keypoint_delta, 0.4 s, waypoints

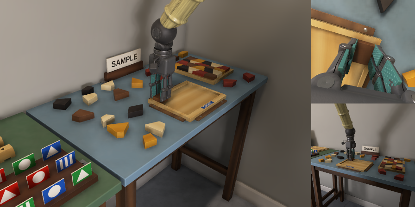R 37 490 968, 0 100 0, -76 0 65, 35. Camera 530, 2 48 88, 100 -4 0

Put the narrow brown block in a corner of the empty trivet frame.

R499500499510501490488501510
